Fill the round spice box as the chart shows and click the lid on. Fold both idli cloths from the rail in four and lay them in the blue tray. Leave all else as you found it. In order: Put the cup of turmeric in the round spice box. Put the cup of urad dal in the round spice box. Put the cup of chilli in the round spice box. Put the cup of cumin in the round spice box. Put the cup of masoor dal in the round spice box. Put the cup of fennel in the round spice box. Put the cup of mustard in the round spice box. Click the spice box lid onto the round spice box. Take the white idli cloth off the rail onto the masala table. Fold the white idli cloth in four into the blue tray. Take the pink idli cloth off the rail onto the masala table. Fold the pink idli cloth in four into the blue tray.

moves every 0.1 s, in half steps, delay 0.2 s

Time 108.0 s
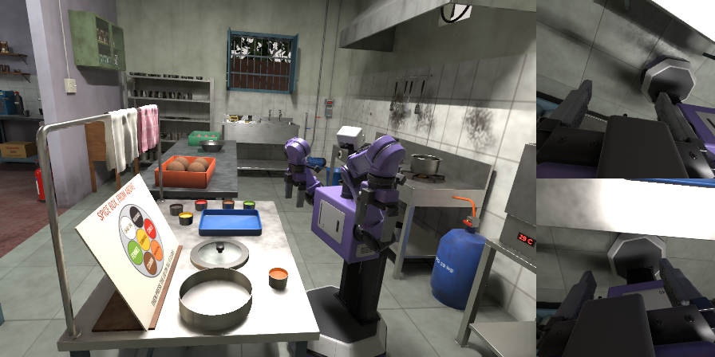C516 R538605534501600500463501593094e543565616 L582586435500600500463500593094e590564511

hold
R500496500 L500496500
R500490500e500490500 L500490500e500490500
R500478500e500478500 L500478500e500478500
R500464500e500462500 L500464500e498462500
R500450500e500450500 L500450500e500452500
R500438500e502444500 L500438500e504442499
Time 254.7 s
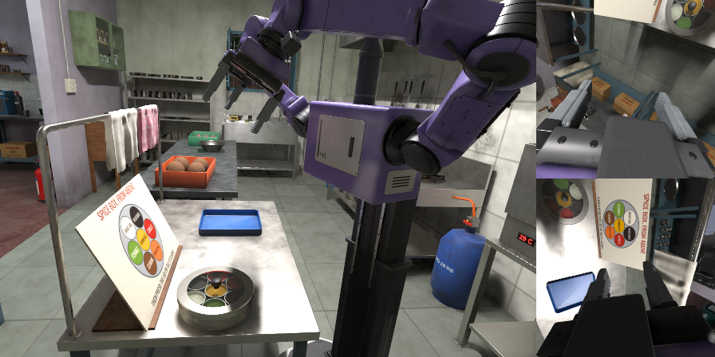C516 R470507460451585483419448472050e492478551 L489509390451585480584552515094e584478356

L526490495511488502500e511518486
L516494497506492501500
hold
hold
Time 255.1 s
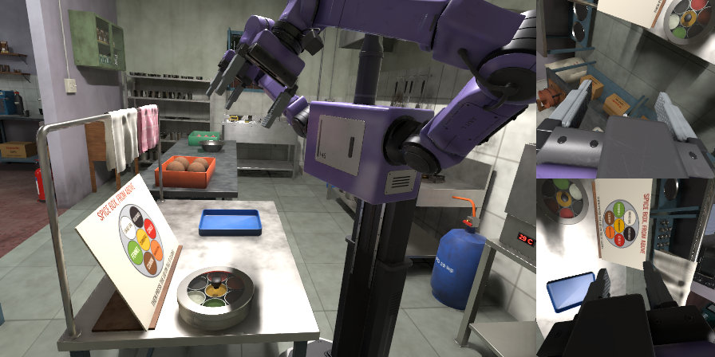C516 R470507460451585483419448472050e492478551 L494507389450585482581553526094e587483352

L500500500500500500500
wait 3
B500500498
B500500493
B500500486
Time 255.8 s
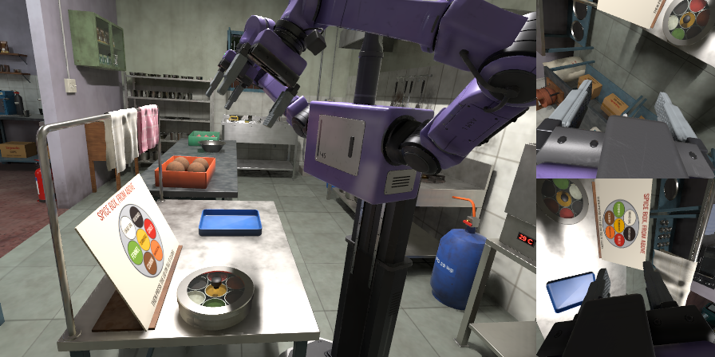C516 R470507460451585483419448472050e492478551 L495507389451585483581552528094e588484352

B500500479
L499500504 B501500472
B501500466
R498500502 B501500460
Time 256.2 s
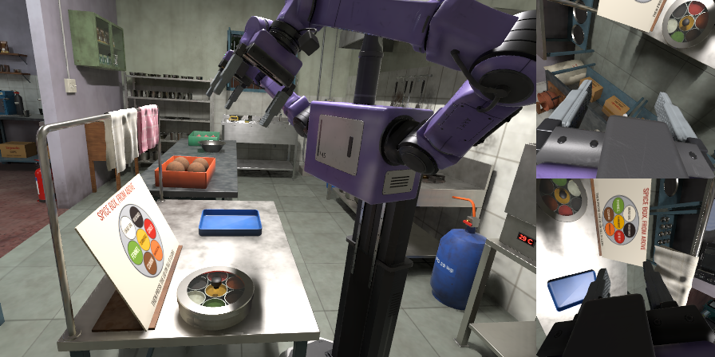C516 R470507463450585485419448475050e495478554 L492507392450585485581552525094e584484352

B501500455
B501500449
B501500444
B501500439
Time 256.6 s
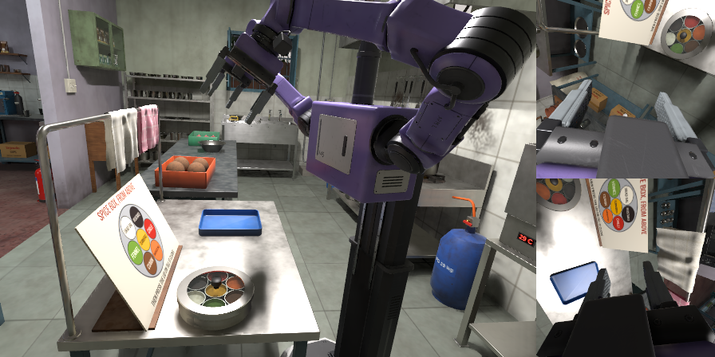C516 R469507476449585490416448484050e503478563 L483507402449585490584552516094e570483353

L498500502 B501500434
R500500502 B502500429
B502500425
B502500422
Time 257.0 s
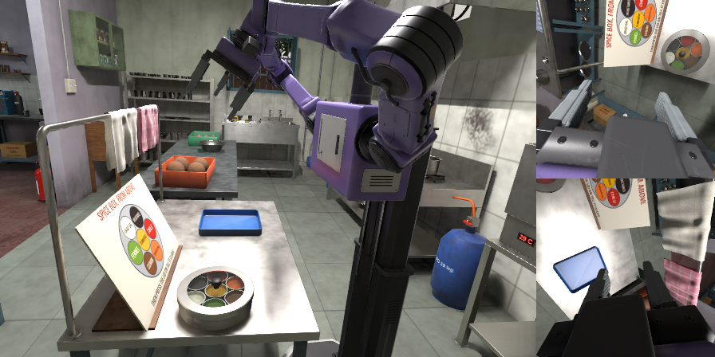C516 R470507496448585499415448498050e519478576 L472507421448585499585552502094e549483357

B501500419
R502498502 L502498502 B502500416
B502500413
B502500411
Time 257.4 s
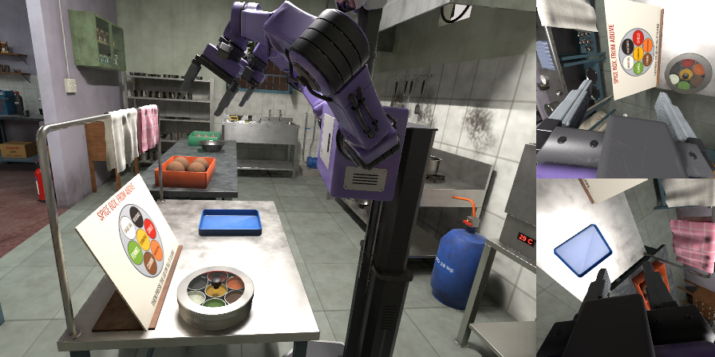C516 R476507521449585510416448517050e542478588 L461507447449585510584552483094e523483368

B501500410
B502500409
B502500408
B502500407
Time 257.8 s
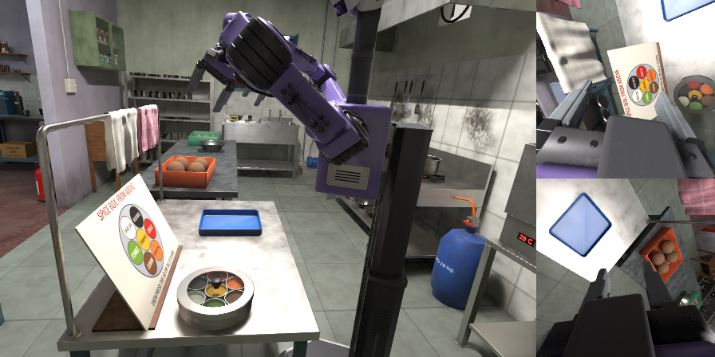C516 R490507546453585522423448537050e570478595 L458507479453585522577552463094e498483387

R502500500 B502500408
B502500409
B502500410
B502500412
